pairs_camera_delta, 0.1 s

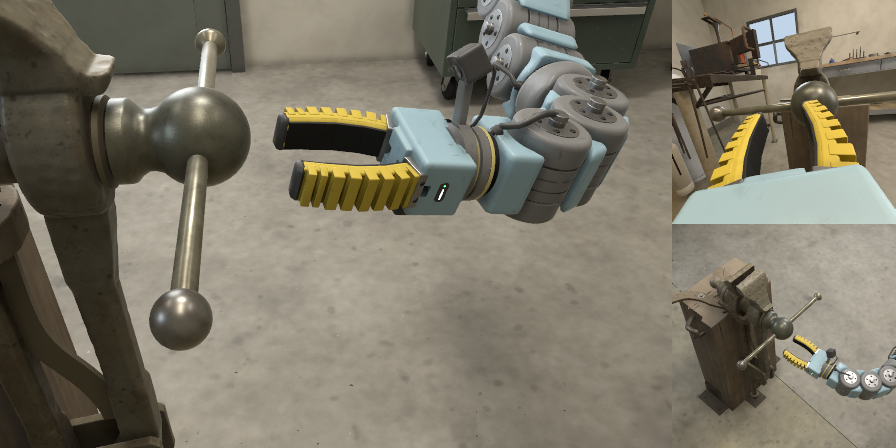R -33 -52 464, -94 0 -35, -26 -68 69, 46. Base. Camera 977, 0 -80 -60

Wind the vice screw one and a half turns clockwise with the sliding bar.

position x=+1 y=+6 z=-9 rotation rx=+26.0 ry=-3.2 rz=+10.2 grip=-1 | base forward=+0 left=+0 turn_left=+0.0
